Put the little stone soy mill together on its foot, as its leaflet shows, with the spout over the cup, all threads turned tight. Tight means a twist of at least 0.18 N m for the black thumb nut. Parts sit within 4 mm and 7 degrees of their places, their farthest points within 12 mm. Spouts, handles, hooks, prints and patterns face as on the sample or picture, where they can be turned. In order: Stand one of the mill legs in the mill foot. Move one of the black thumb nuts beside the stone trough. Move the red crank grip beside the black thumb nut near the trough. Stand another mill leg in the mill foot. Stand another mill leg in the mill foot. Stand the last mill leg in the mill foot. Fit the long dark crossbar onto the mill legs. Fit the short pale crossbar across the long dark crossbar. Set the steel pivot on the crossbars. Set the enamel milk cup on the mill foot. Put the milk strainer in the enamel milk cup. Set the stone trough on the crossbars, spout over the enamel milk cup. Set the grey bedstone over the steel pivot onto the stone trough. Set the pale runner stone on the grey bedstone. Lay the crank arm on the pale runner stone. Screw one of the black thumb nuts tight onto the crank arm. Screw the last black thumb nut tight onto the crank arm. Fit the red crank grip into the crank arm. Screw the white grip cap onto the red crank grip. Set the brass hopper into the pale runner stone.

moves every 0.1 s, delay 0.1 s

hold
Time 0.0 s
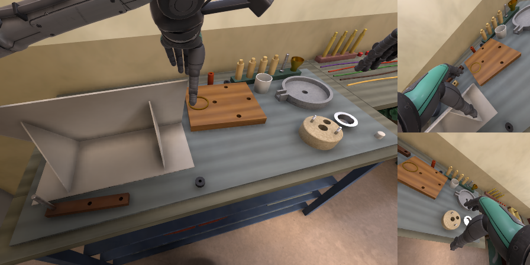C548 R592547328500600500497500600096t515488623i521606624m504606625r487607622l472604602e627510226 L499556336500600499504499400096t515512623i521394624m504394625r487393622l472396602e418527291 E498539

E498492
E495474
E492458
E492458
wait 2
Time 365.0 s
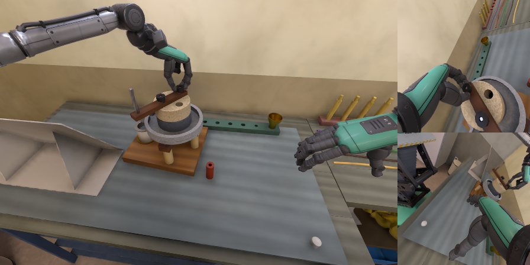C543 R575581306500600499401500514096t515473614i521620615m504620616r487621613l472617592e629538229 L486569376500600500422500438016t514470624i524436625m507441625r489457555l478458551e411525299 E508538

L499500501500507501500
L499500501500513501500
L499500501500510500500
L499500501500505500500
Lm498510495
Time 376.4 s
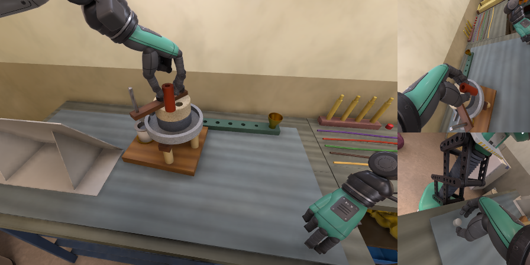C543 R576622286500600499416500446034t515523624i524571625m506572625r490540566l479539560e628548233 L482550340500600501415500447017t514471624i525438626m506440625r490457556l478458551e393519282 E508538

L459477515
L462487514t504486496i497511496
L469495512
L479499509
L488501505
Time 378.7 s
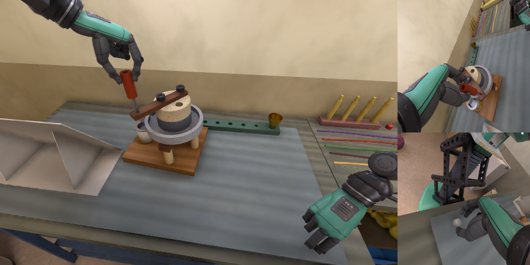C543 R576622286500600499416500446034t515523624i524571625m506572625r490540566l478539560e628548233 L459549349502600501415502447017t515471624i524438626m506440625r490457556l478458551e386524274 E508538

L500518500
L500516500
L500515500e498501496
L500512500
L500509499
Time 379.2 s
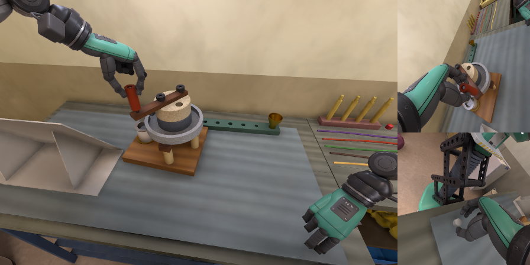C543 R576622286500600499416500446034t515523624i524571625m506572625r490540566l478539560e628548233 L459558349502600501415502447017t515471624i524438626m506440625r490457556l478458551e385526273 E508538

L500506499
hold
hold
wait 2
L504500497t502482494i498514495m500504498
L508500493t502481494m500505498
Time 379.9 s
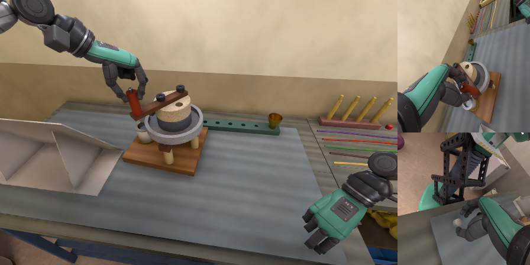C543 R576623286500600499416500446034t515523624i524571625m506572625r490540566l478539560e628548233 L459560349502600501415502447017t515471624i524438626m506440625r490457556l478458551e385526273 E508538

L511500491i497514495
L512500491t504480494i497514495
L513500491
L514500492
R500500500 L514500494
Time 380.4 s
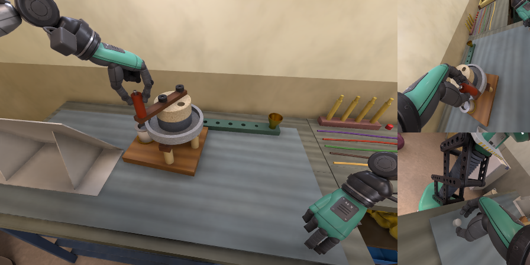C543 R576623286500600499416500446034t515523624i524571625m506572625r490540566l478539560e628548233 L464560345501600501415502447016t513471624i523439625m506440625r490457556l478458551e385526273 E508538

L514500494
L514500495
L515500495
L515500496t505480494m500504499
L514500497
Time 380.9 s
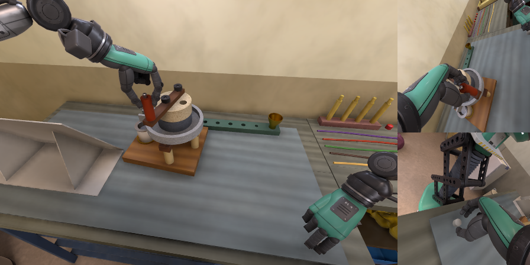C543 R576623286500600499416500446034t515523624i524571625m506572625r490540566l478539560e628548233 L471560342501600501415502447016t513471624i524439625m506440625r490457556l478458551e387525275 E508538

L509500498
hold
hold
hold
hold
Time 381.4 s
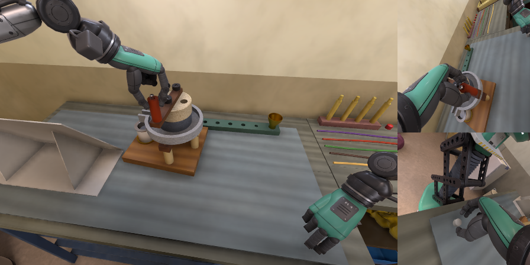C543 R576623286500600499416500446034t515523624i524571625m506572625r490540566l478539560e628548233 L474560341501600501415502447017t514471624i524439625m506440625r490457556l478458551e387525276 E508538

hold
hold
L499500501
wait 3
R500507499501501500500 Lt502490497i499507497m500502499
R500513499t500503500i500498500m500497500 L500499500t501500500i500501500m500501500
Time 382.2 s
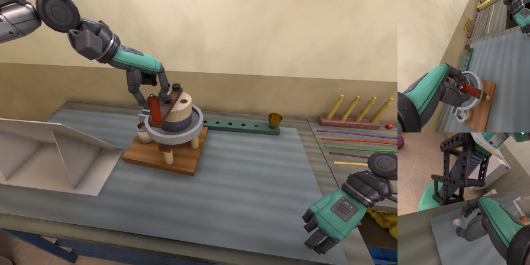C543 R576623286500600499416500446034t515523624i524571625m506572625r490540566l478539560e628548233 L474560341502600501415502447017t514471624i524439625m506440625r490457556l478458551e387525276 E508538

R500514499t500505500i500496500m500495500 Lt500501500i500499500m500499500
R500510500i500496500m500495500 L500498500t500501500i500498500m500498500
R500505500t500504500i500496500m500495500 L499492500t500501500i500498500m500497500
Rt500504500i500496500m500495500 L499485500t500502500i500497500m500497500
Ri500496500m500495500 L496475500500498500500t500508500i500491500m500490500r500502504l501502502e501489498
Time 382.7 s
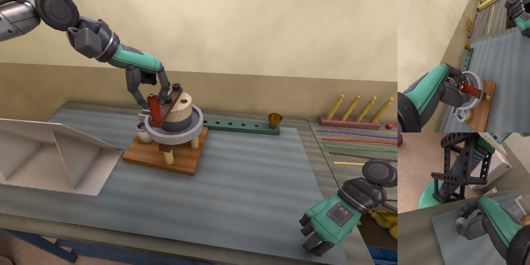C543 R576628286500600500415500447025t515527624i524567625m506567625r490540566l478539560e628550233 L474560341502600501415502447021t514473624i524437626m506439625r490457556l478458551e387525276 E508538

R500500500t500504500i500496500m500495500 L492470501500496500500t500502500i500497500m500496500r500501504l500501502e500489497
Rt500504500i500495500m500495500 L481475502500492500500t500505500i500494500m500492500r500502507l501502505
Rt500499500i500495500m500500499 L470487504499488500500t501508500i500492500m500490500l500500504
Rt500503499i500499500m500498499 L461499506499485501500t501514500i500486500m500485500r500500504l500501503
Rt501512496i499497498m500495497r500500498l501500498 L456507506500483501500i500488500m500488500r500500502l500500502
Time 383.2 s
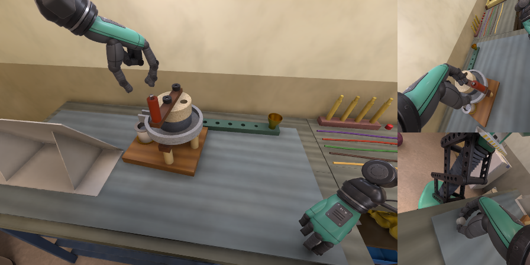C543 R576628286500600500415500447017t515530625i524561626m506561626r490540566l478539560e627550234 L466548342502600501422502438037t514480624i524428626m506428625r490459562l478460556e386522273 E508538

Rt501517495i499496498m500492497r500500497 L455511506500482501500t500506500r500500502
Rt501515496i499494498l501500497 L456511506499482501500l501500502
Rt501513496r500500497 L462510505499484501500r500500502
Rr500500497l501500497 L469508505500487500500
Rr500500497 L478505503500491500500l500500501
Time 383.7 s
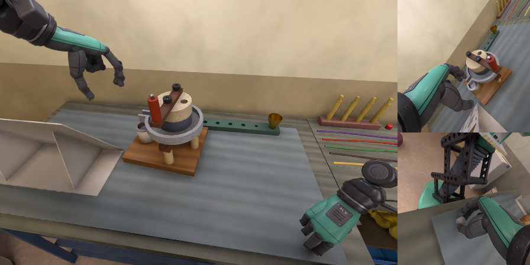C543 R576628286500600500415500447015t516532624i524562625m507561625r490540563l479539557e628550234 L444553345500600500444500417060t515491625i524416626m506416625r490459565l479460559e379528262 E508538

Rr500500497l500500498 L486503502500494501500
Rr500500497l500500498 L494501501
hold
Rr500501498l500501498 L500500500
hold
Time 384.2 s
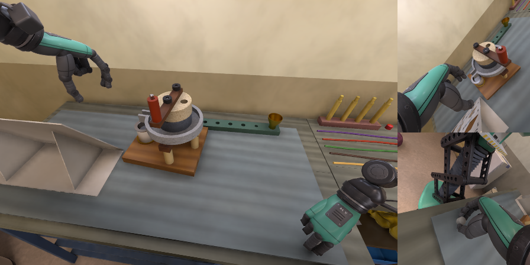C543 R576628286500600500415500447015t516532624i524562625m507561625r490540559l479539553e628550234 L437554346500600500453500412060t515491625i524416626m506416625r490459566l478461559e378530259 E508538

R499499500500501500500
R497494502r499501499l500501499
R493486504500502500500
R483476509500505500500
R474468514500508500500r500501499l500501499
R466463519500510500500
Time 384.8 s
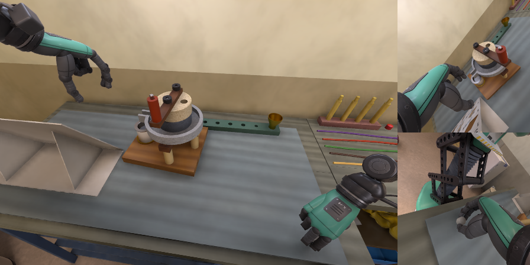C543 R572623288500600500413500451015t516532624i524562625m507561625r490541557l478541552e627549234 L437554346499600500453500412060t515491625i524416626m506416625r490459566l478461559e378530259 E508538

R462462521500511500500e496497520
R461463522500512500500
R461464522500512500500
R461465522500512500500
R460465521500512500500
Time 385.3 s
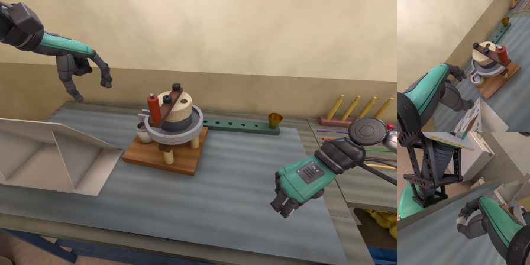C543 R555605297501600500406501467015t516532624i524562625m507561625r490542556l478542551e625548245 L437554346499600500453500412060t515491625i524416626m506416625r490459566l478461559e378529259 E508538

R460465521500512500500
R461465522501512501500e484493531
R461466522501512501500t501513496i499493498m499492497r500501499e482490532
R461466522500512500500t501514496e480489532
R460467521500512500500t501516495i498492497m499491496e477487532
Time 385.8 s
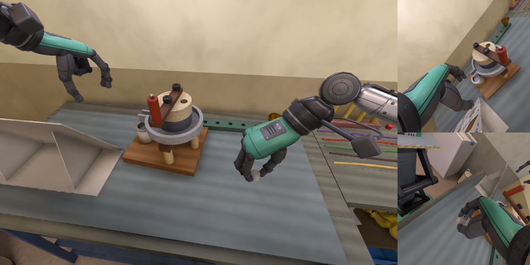C543 R534587309501600500401501488015t516532624i524562625m507561625r490542556l478542551e617546261 L437554346499600500453500412060t515491625i524416626m506416625r490459566l478461559e378530259 E508538

R460466522501512500500t501518494i498491497m499490496
R460467521501512500500
R461467522500512500500
R461468522500512501500
R461468522501512501500
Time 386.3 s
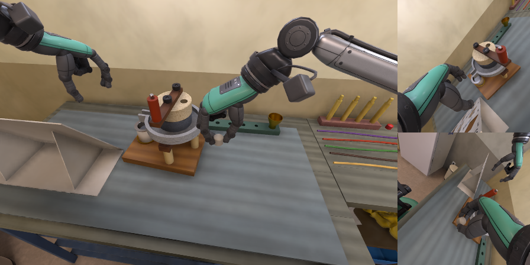C543 R513569321501600499400501509014t516532624i524561625m505560625r490543556l478542551e602538278 L437554346499600500453500412060t515491625i524416626m506416625r490459566l478461559e378529259 E508538

R461468521501512500500
R460468521501512500500e462474518
R460472522500512500500e460474515
R461477522500512500500
R463486521501511500500
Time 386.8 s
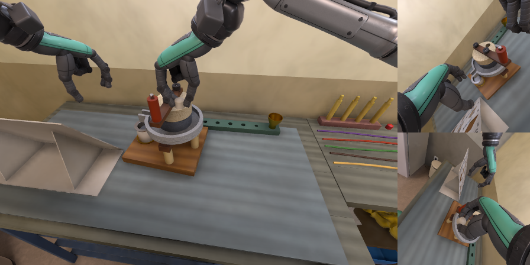C543 R490551333501600498406502533014t516532624i524561625m505560625r490543556l478542551e582526289 L437554346499600500453500412060t515491625i524416626m506416625r490459566l478461559e378529259 E508538

R468495518501510500500
R477502514501507501500
R486504509501504501500
R494503504501502500500t500515496i499493498m501492497
Rt500512496i499495498m501494497
